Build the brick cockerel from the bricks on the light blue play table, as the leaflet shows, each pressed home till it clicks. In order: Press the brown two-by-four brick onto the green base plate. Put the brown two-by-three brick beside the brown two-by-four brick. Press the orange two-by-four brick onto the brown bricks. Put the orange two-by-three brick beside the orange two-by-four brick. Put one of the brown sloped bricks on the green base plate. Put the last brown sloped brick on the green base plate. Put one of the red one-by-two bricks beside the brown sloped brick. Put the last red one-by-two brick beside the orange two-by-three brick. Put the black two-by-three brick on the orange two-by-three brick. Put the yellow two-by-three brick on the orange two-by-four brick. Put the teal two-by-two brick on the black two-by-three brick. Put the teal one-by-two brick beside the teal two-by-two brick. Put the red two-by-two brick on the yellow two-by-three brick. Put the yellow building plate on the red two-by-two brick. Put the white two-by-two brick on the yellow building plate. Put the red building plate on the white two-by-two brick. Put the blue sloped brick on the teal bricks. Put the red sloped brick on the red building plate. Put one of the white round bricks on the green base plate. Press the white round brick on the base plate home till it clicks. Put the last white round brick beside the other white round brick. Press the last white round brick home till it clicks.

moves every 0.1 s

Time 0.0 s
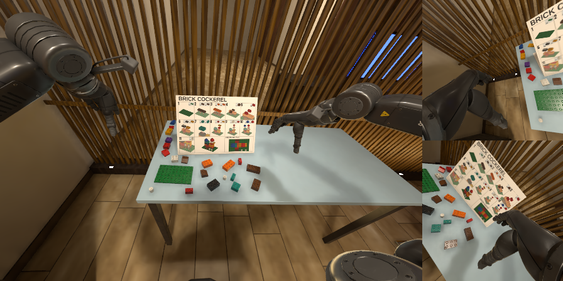C540 R574581350500600500457500591096t515488623i521606624m504606625r487607622l472604602e628526263 L433565341500600500543500410096t515512623i521394624m504394625r487393622l472396602e399547261 E474531

R500499499 L500499499
R500497498 L500497498
R500492498e503499500 L500491498e504500501
R500485498501500500500e505495500 L500484497501500500500e506497501
R500479498e506491501 L500479497e508491499
R500476498e505488503 L500476497e509486498
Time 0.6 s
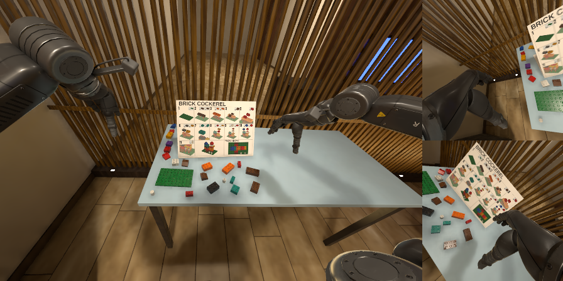C539 R573581353500600500457499590096t515488623i521606624m504606625r487607622l472604602e628529266 L432564343500600500543500410096t515512623i521394624m504394625r487393622l472396602e400551263 E474531

R499472498e505486503 L500472499e511482499
R499471499e504485503 L499472499e511480499
R499474499e504485503 L499475499e509481498
R499477499e504485502 L499478499e508482498
R499477499e503485502 L499477499e508481498
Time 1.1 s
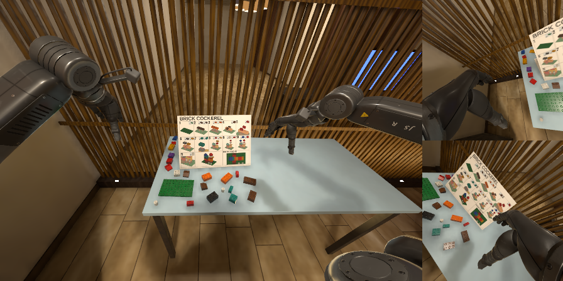C536 R569581359500600500457500590096t515488623i521606624m504606625r487607622l472604602e627535274 L429565350500600500543500410096t515512623i521394624m504394625r487393622l472396602e401554269 E474531

R499478499e503486502 L499479499e507482498
R499479499e503486502 L500479499e506482498
R499478499e503486502 L500479499e507482498
R500477499e502484502 L499478499e507480498
R499476499e502483502 L499477499e507479498
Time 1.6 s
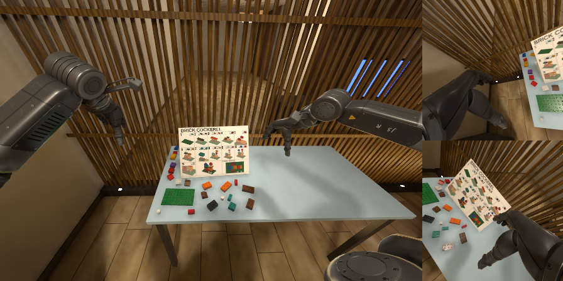C534 R567583364500600500457500590096t515488623i521606624m504606625r487607622l472604602e626540281 L426567355500600500543500410096t515512623i521394624m504394625r487393622l472396602e402557273 E474531

R499477499e502482502 L499477499e506479499
R499475499e501483502 L499476499e507480500
R499478499e501484502 L499479499e506482500
R499478499e501483502 L499478499e506482500
R499477500e501481502 L499478499e506481500
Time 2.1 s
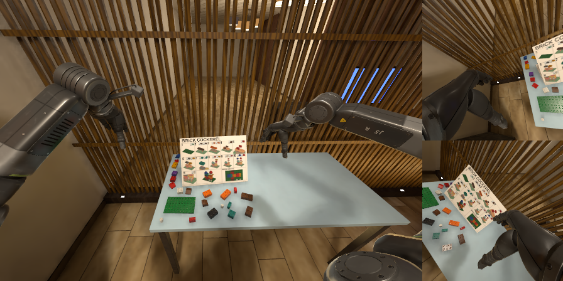C532 R565584368500600500457500590096t515488623i521606624m504606625r487607622l472604602e624544286 L424568359500600500543500410096t515512623i521394624m504394625r487393622l472396602e403560276 E474531

R499475500e500480502 L499477499e507480501
R499475499e500479502 L499476499e507481502
R499479499e500479501 L499479499e506483502
R499483499e500478500 L499484499e505487502
R499489499e500485500 L499490499e505494502
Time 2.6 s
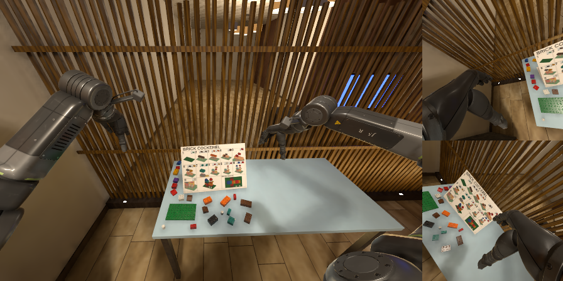C531 R564586370500600500457500590096t515488623i521606624m504606625r487607622l472604602e624546288 L423570361500600500543500410096t515512623i521394624m504394625r487393622l472396602e405564278 E474531

R499494498e500493500 Le505500503
Re500500500 L500498498
hold
R500497498 L500497498500500500500
hold
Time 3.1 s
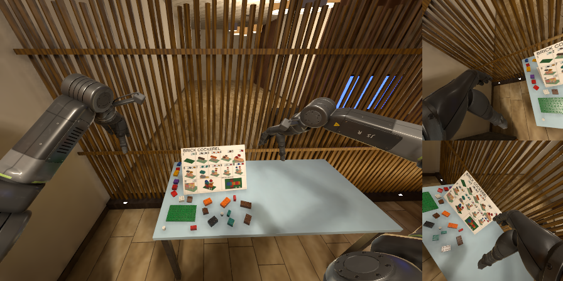C531 R564587370500600500457500590096t515488623i521606624m504606625r487607622l472604602e624546288 L423571361500600500543500410096t515512623i521394624m504394625r487393622l472396602e406566278 E474531

hold
B502497497
B506489488
B512478475
R503501502499500500500 B519467462
